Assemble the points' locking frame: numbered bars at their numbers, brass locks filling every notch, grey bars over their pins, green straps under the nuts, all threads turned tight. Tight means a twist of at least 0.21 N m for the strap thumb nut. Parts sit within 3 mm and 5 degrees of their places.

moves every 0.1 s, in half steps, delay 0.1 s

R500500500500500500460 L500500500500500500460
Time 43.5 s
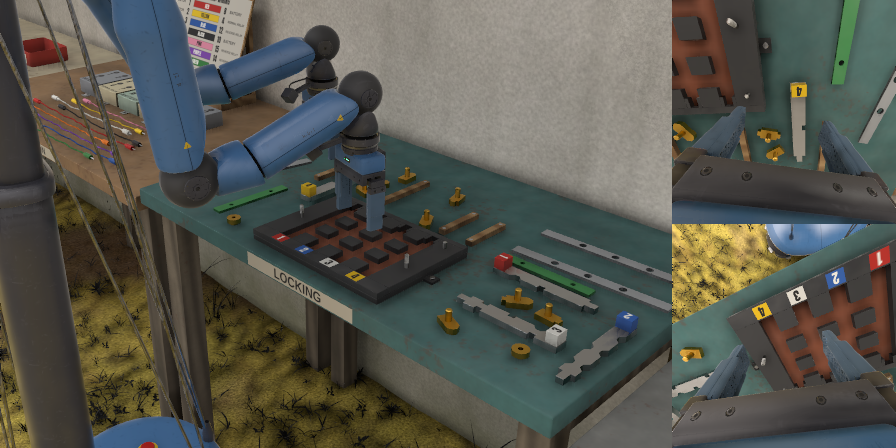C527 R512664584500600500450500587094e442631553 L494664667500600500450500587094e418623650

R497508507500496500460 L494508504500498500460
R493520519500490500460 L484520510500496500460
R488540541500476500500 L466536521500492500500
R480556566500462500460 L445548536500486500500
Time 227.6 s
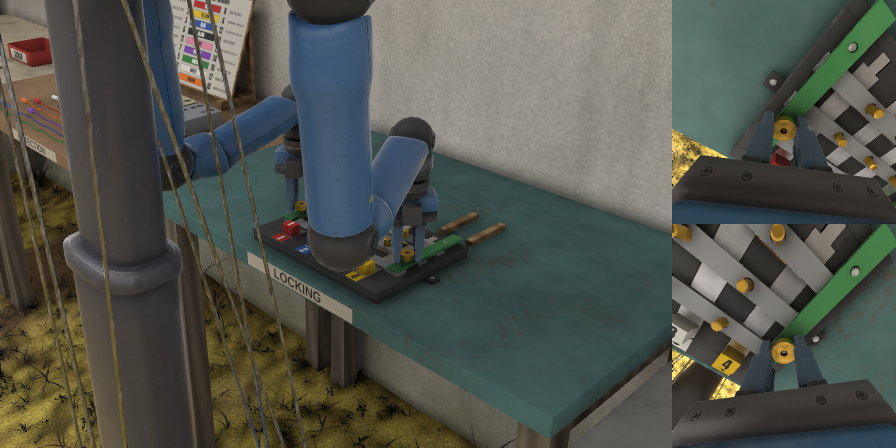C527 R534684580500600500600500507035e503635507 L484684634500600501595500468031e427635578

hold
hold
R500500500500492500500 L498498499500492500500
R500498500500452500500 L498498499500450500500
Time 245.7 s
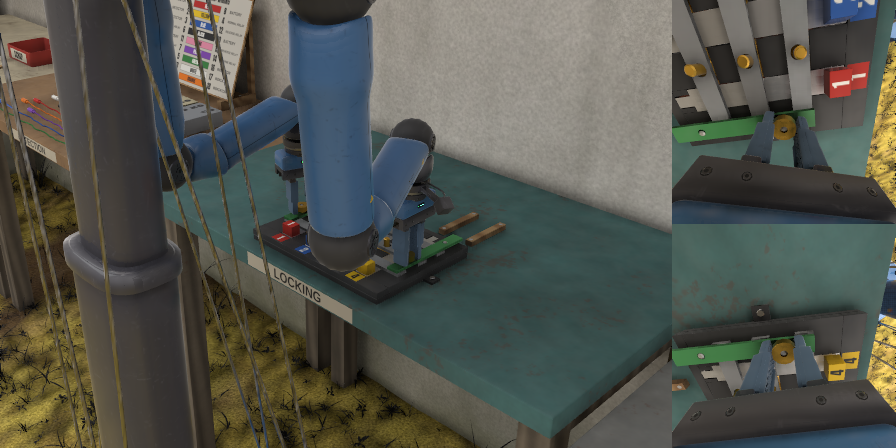C527 R534684580500600499424500435027e503635507 L484684633500600500405501469027e427635578

R499500504503612500500 L502500501500610500500
R499500504503610500500 L502500501502608501500
R501500506501610498500 L502500501502608501500
R501500506501612498500 L502500501502610501500
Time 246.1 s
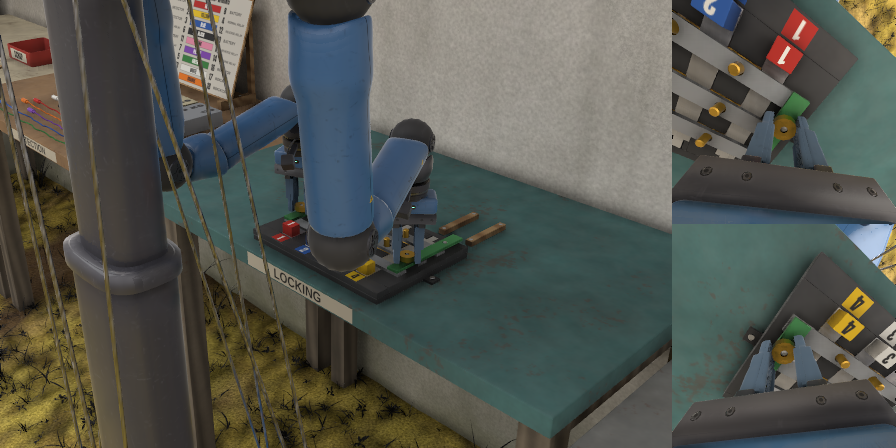C527 R534684580500600500401500513027e503635507 L484684634500600500413500550027e427635578

R501500506501612498500 L502500501502610501500
R501500506501610498500 L502500501502610501500
R502500504501610498500 L502500501502610501500
R502500504501610498500 L502500501502610501500
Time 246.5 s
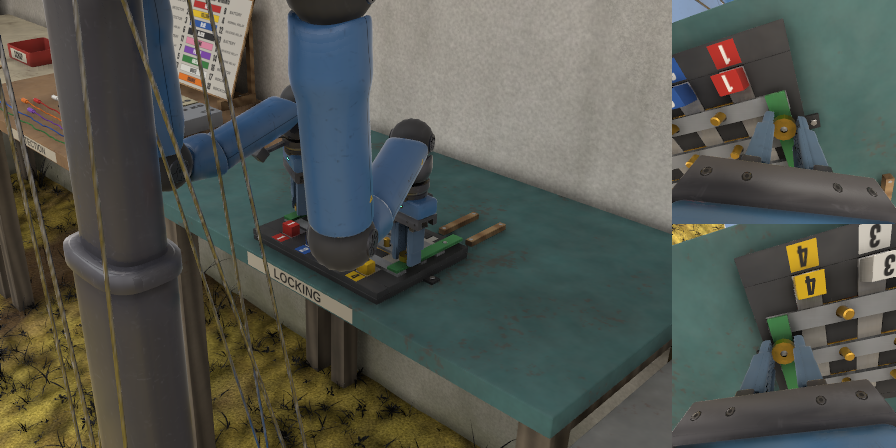C527 R534684580500600500444500583027e503635507 L484684634500600500480500598027e427635578

R502500504501610498500 L503500500502610501500
R502500504501612498500 L503498500500610500500
R502500504501612498500 L503498500500608500500
R502500504501612498500 L503498500500608500500
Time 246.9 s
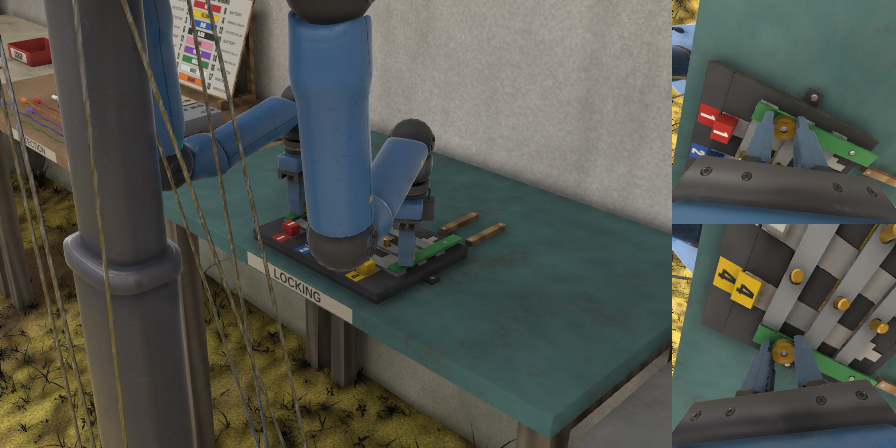C527 R534684580500600500524500597027e503635507 L484685634500600500560500580027e427635578

R502500504501610498500 L503498500500610500500
R502500501501612498500 L501500498500612500500
R502500501501614498500 L501500498500612500500
R502500501501608498500 L501500498500606500500
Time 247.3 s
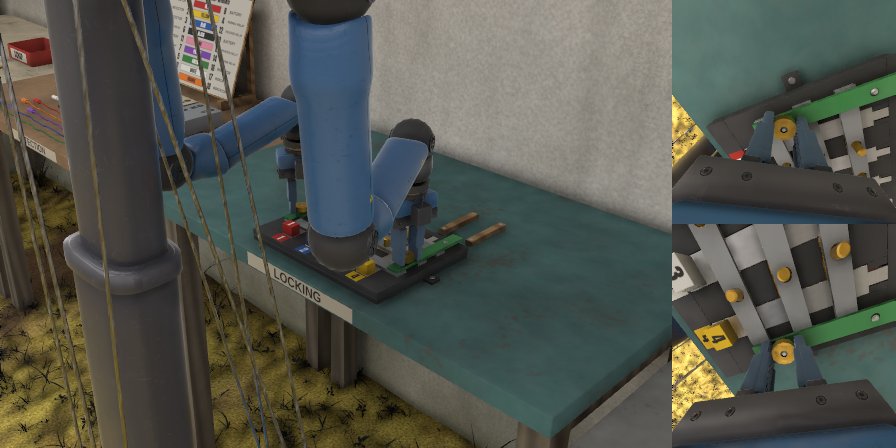C527 R534684580500600500589500545027e503635507 L484685634500600500600500508027e427635578

R502500501501566498500 L501498498500566500500
R502500501501522498500 L501498498500522500500
hold
hold
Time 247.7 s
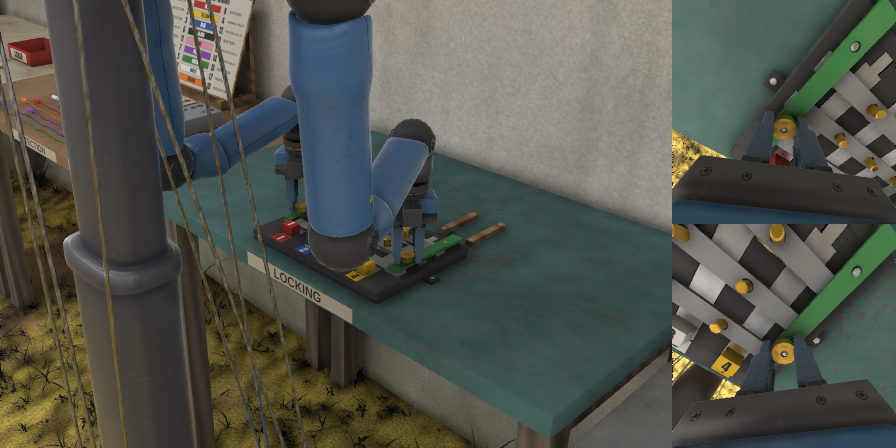C527 R534684580500600500600500506027e503635507 L484685634500600500595500468027e427635578

R502500501501500498510 L501498498500500500510
hold
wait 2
R500500500500498500500
hold
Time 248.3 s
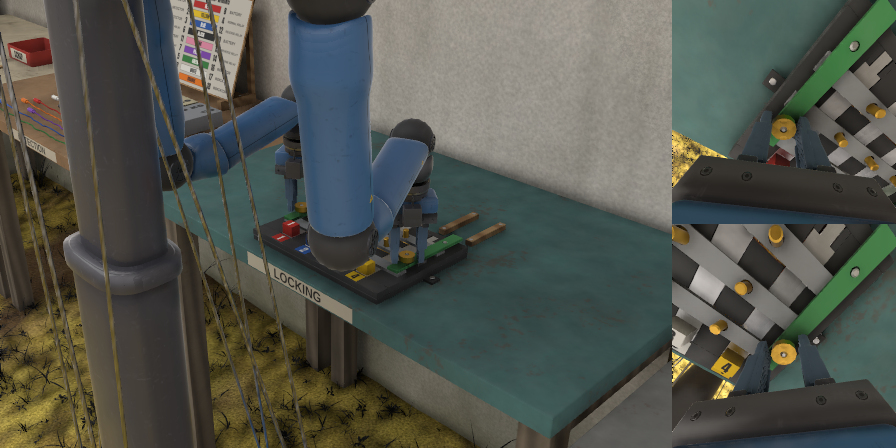C527 R534684581500600500600500506037e503635507 L484684634500600500595500468038e427635578

R500500500500492500500 L500500500500492500500
R500500500500454500500 L499500502500454500500
R500500500500414500500 L499500502500412500500
R500500500500396500500 L498500499500396500500
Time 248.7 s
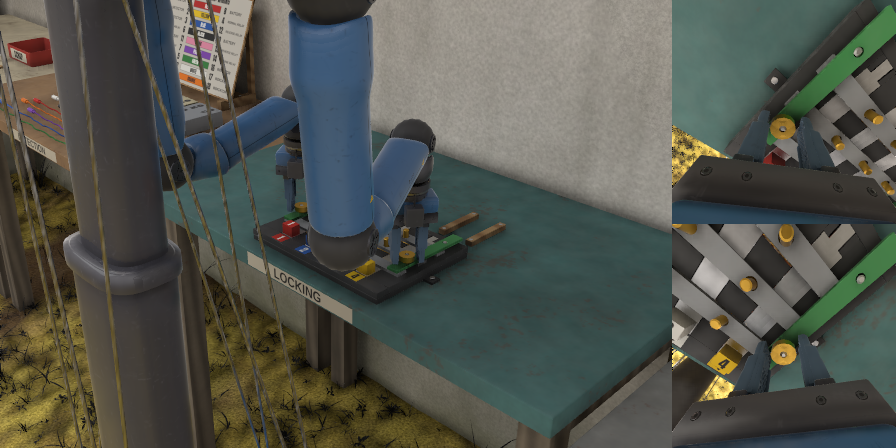C527 R534685581500600500598500522037e503635507 L484684634500600500599500483037e427635578

R500498500500392500500 L498500499500392500500
R500498500500392500500 L500500500500392500500
R500500500500392500500 L500500500500392500500
R498500499500392500500 L500500500500392500500
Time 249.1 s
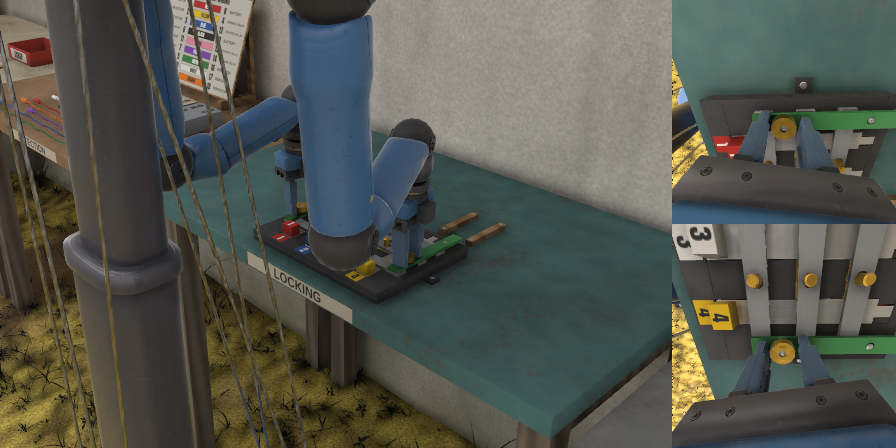C527 R534684581500600500551500586037e503635507 L484685634500600500580500560037e427635578

R498500499500392500500 L500500500500392500500
R500500500500392500500 L500498500500392500500
R500500500500392500500 L500498500500392500500
R500498500500394500500 L500500500500394500500
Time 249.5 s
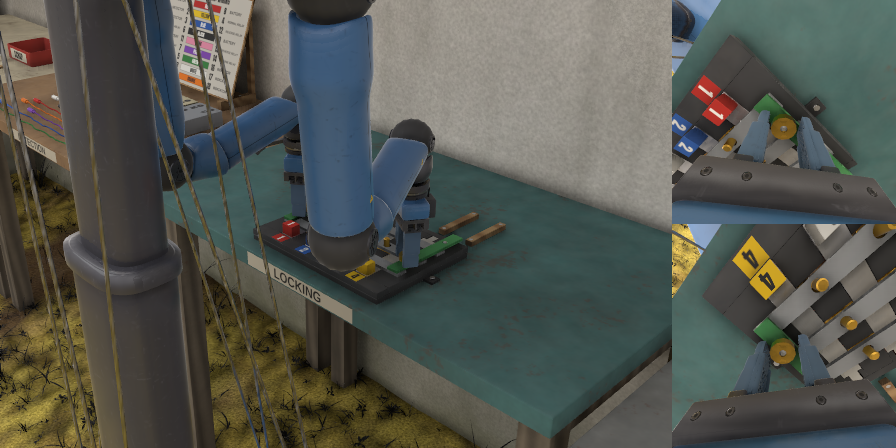C527 R534685581500600500471500596037e503635507 L484685634500600500510500600037e427635578

R500498500500394500500 L500500500500394500500
R500500500500392500500 L500500500500392500500
R500500500500392500500 L500500500501392498500
R500500500500392500500 L500498500501392498500
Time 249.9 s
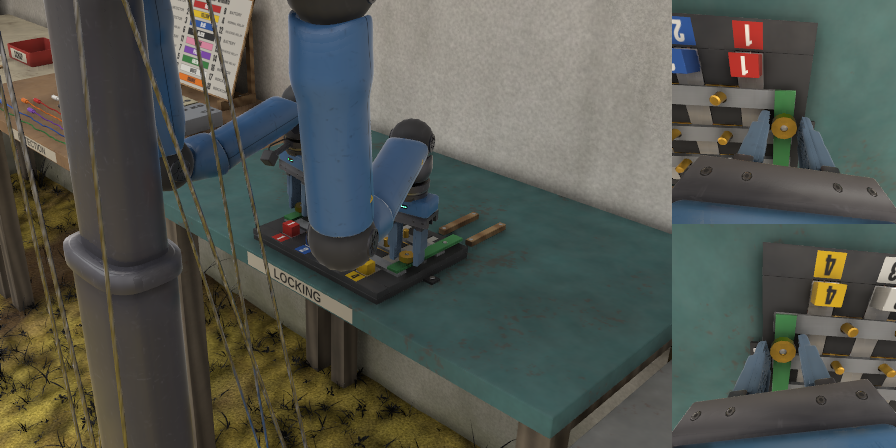C527 R534684581500600500410500544037e503635507 L484685634500600500433499575037e427635578

R500500500500392500500 L498498499498392499500
R500500500500394500500 L500500500498394499500
R500498500500394500500 L500500500500392500500
R500498500500392500500 L500500500500392500500
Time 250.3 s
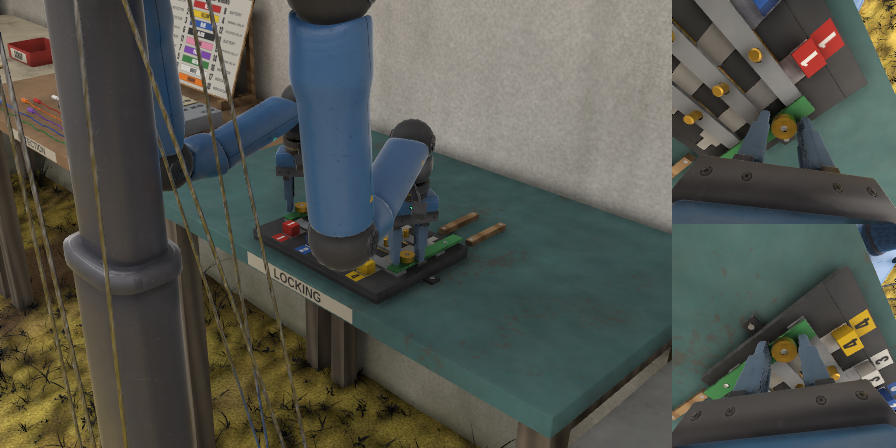C527 R534685581500600500407500464037e503635507 L484684634500600500400500502037e427635578

R500500500500392500500 L500500500500392500500
R500500500500392500500 L500500500500392500500
R500500500501396498463 L501498498501398498463
R500500500501420498500 L501498498501422498500
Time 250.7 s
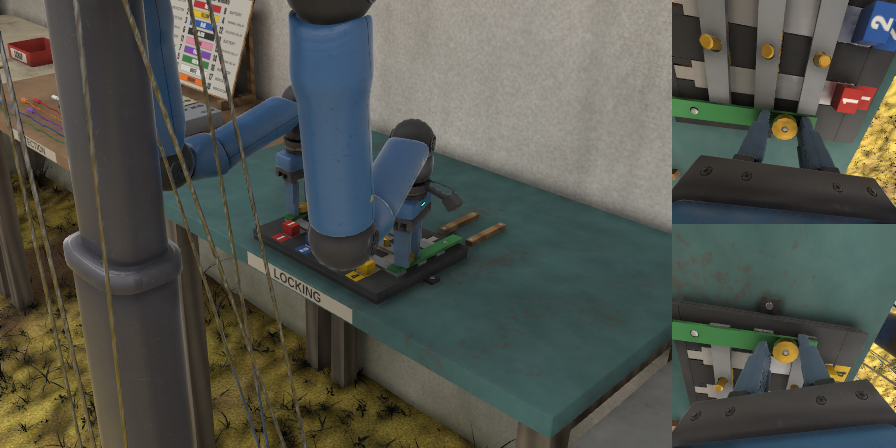C527 R534685581500600500464500407037e503634507 L484685634500600500432500427037e427635578

R498500499500450500500 L498500499500450500500
R498498499500476500500 L498500499500474500500
L500500500
hold
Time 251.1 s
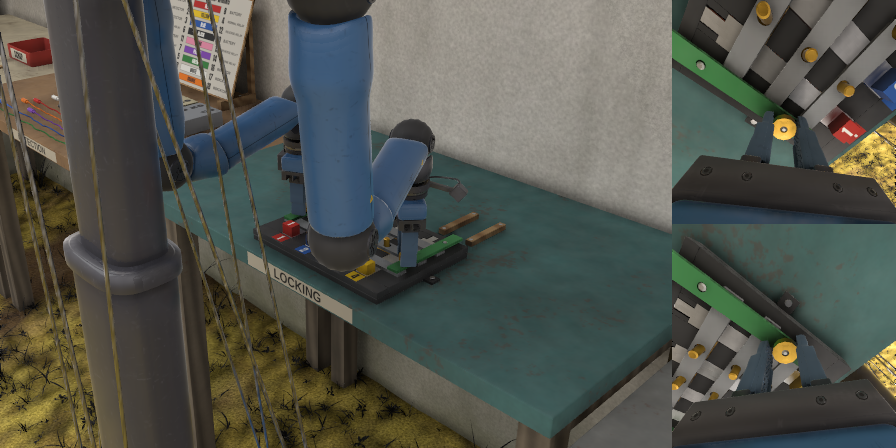C527 R534685580500600500506500400027e503635507 L484684634500600501468500405028e427635578

R500500503500500500500 L500500500
hold
hold
R500500503500546500500 L500500500500546500500
R500500503500590500500 L500500500500590500500
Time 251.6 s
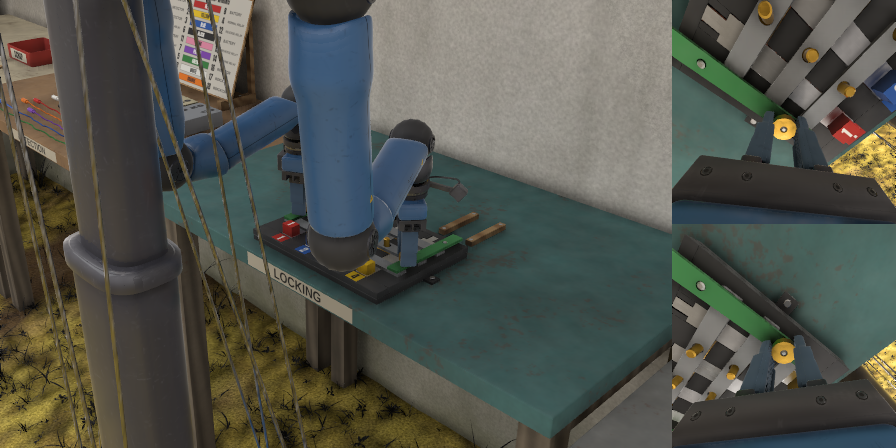C527 R534685580500600500502500400027e503635507 L484684634500600501464500407027e427635578

R500500503500606500500 L500500500500604500500
R500500503500608500500 L500500500500606500500
R500500503500608500500 L500500500500606500500
R500500503500608500500 L500500500500606500500
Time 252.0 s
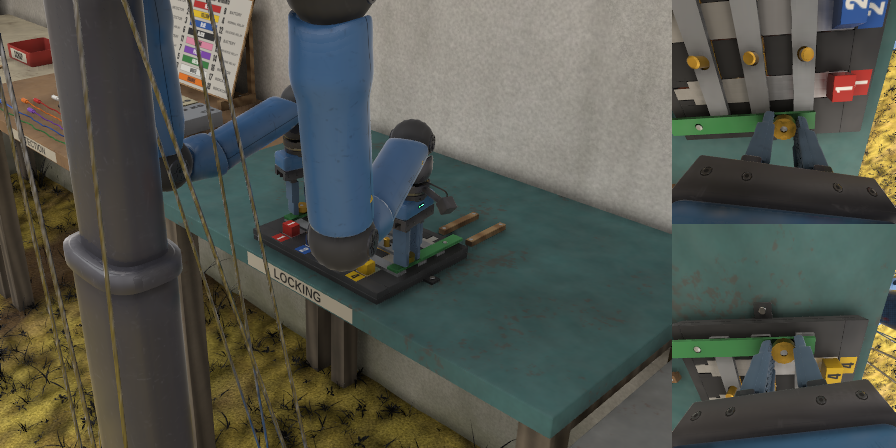C527 R534685580500600500431500428027e503635507 L484684634500600500408501461027e427635578

R500500503500608500500 L502500501500606500500
R500500503501608498500 L502500501502604501500
R500500503500608500500 L502500501502604501500
R500500503500608500500 L502500501502606501500
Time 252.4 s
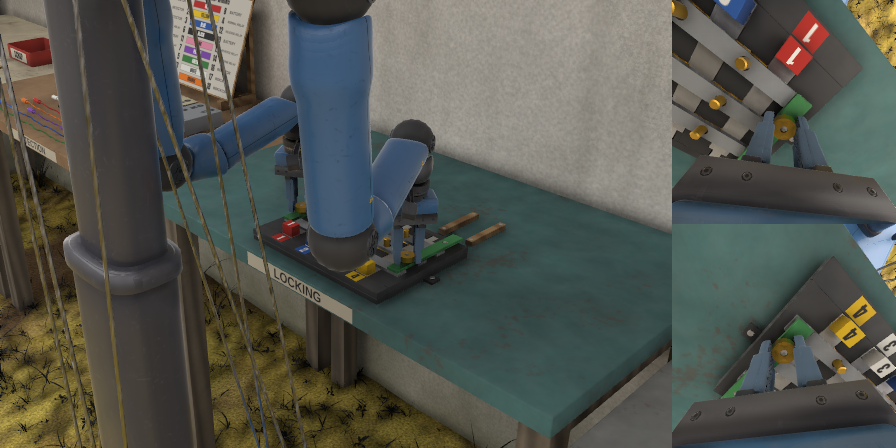C527 R534685580500600500400500501027e503635507 L484685634500600500408500539027e427635578

R500500503500608500500 L502500501502606501500
R500500503500608500500 L502500501502606501500
R500500503500608500500 L502500501502606501500
R500500503500608500500 L502500501502606501500
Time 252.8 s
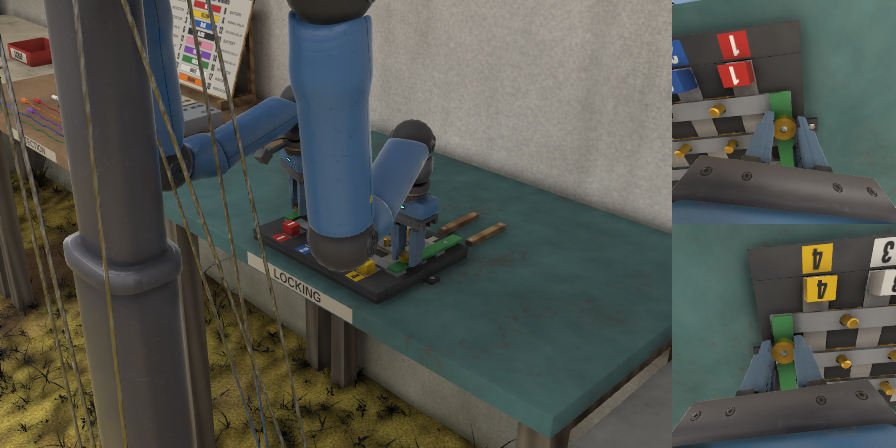C527 R534685580500600500432500573027e503635507 L484685634500600500466500594027e427635578

R500500503500608500500 L502500501502606501500
R500500503500608500500 L503500500502606501500
R500500503500608500500 L503500500502606501500
R500500503500608500500 L503500500500606500500
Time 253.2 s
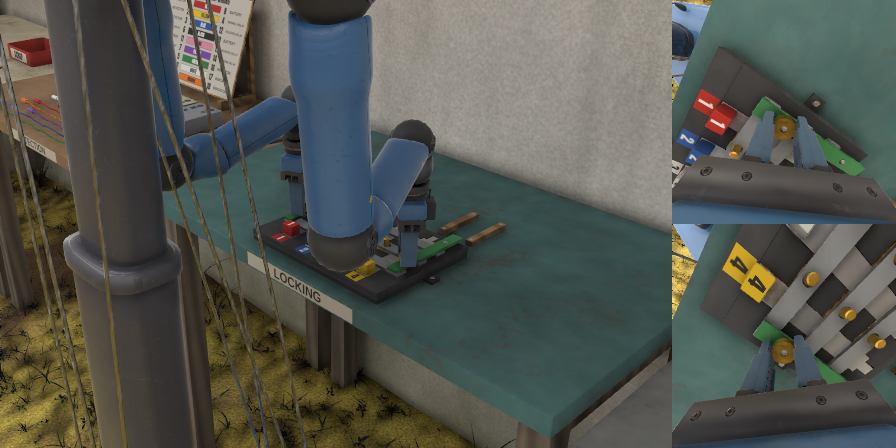C527 R534685580500600500505500600027e503635507 L484685634500600500544500590027e427635578

R500500503500610500500 L503500500500608500500
R500498503500612500500 L500500500500610500500
R500498503500616500500 L500500503500612500500
R500498503500610500500 L500500503500608500500
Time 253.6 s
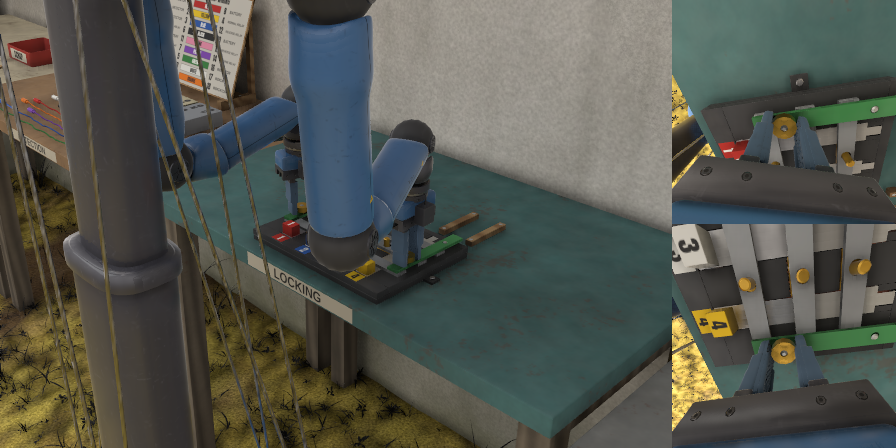C527 R534685580500600500577500564028e503635507 L484685633500600500596500529029e427635578

R500500503500568500500 L502500501500568500500
L500500500500524500500
R502500501500506500500
hold
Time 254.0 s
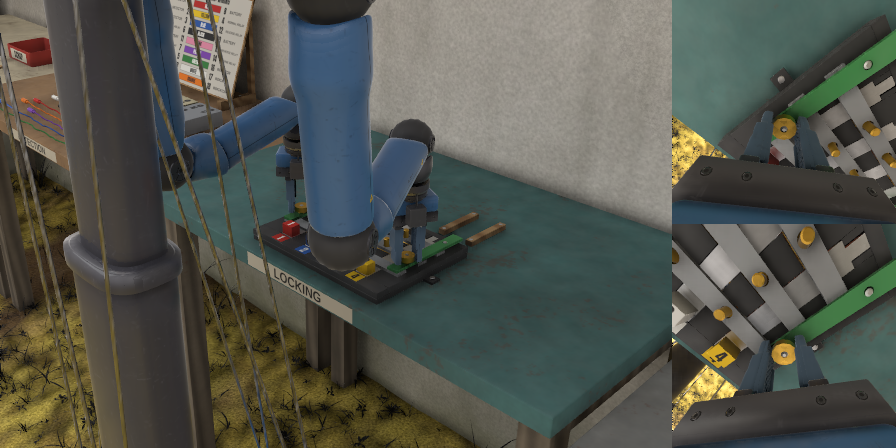C527 R534685581500600500596500528029e503635507 L484685634500600500599500489029e427635578

hold
R501500498500500500511 L500500500500502500511
hold
hold
hold
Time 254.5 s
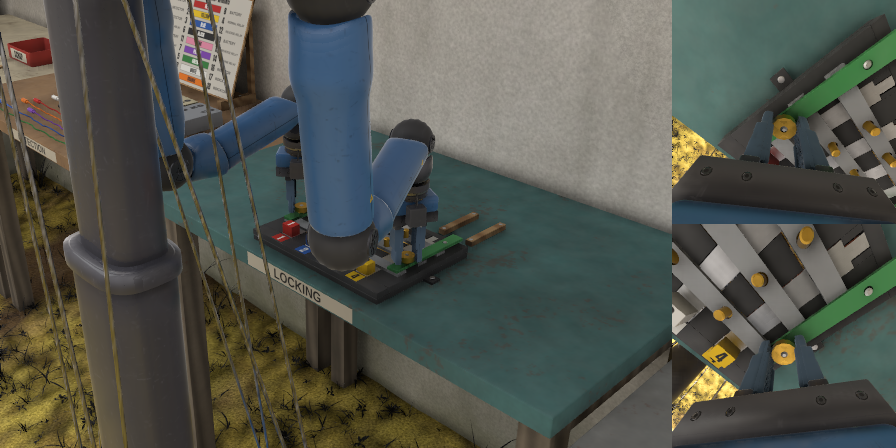C527 R534685581500600500596500528035e503635507 L484685634500600500599500489029e427635578

R500500500
hold
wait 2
R500486500 L500486500
R501470498500502500540 L499470502500498500540
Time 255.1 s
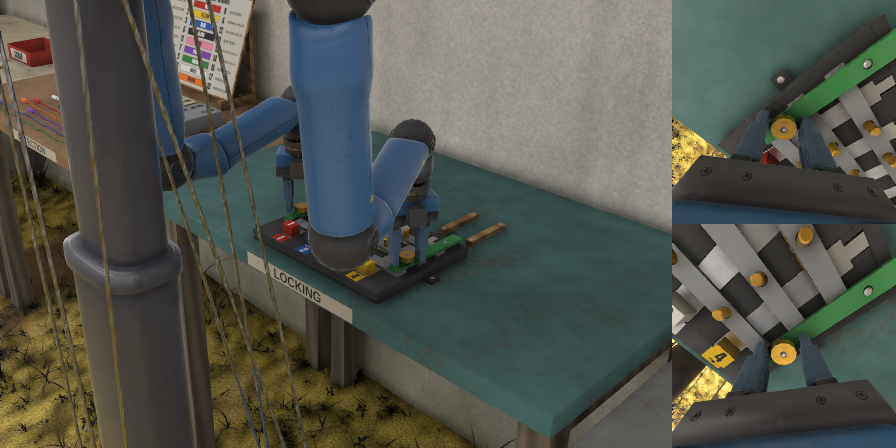C527 R534685581500600500596500527040e503635507 L484685634500600500599500488040e427635578

R509450489500504500540 L493450509500494500540
R519438479500508500540 L482438519500490500540
R529450470500514500540 L471448530500486500540
R534468463500516500540 L465468538500484500533
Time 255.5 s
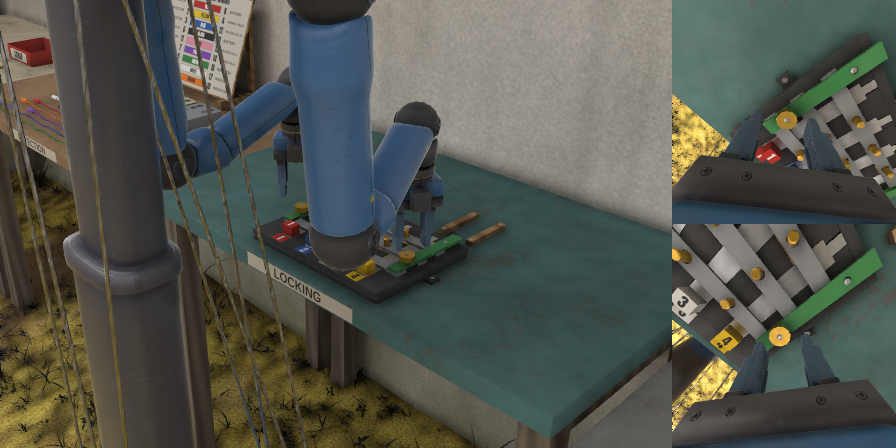C527 R536675578500600500597500524051e504634507 L482675636500600500600500493061e429635579

R528486468498512499529 L471486530500486500500
R519496479498508499500 L482496519499490502500
R509500489 L491500511
L498500503
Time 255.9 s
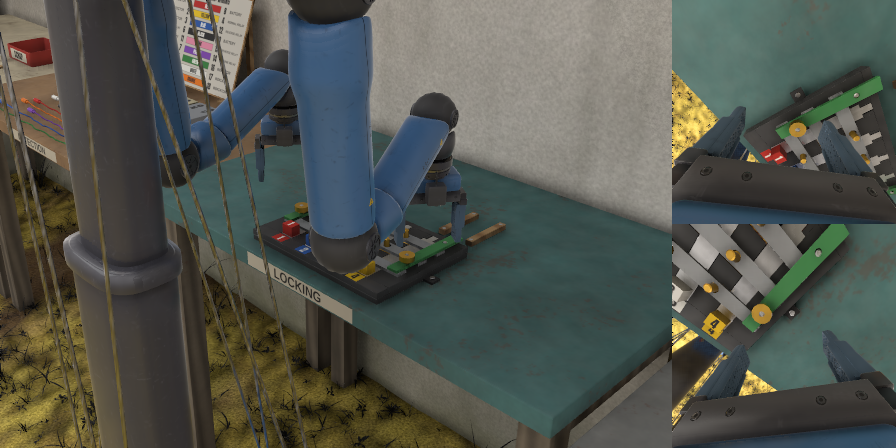C527 R542670572500600500599500515094e504635506 L476670642500600500600500503094e430635582

hold
hold
hold
hold
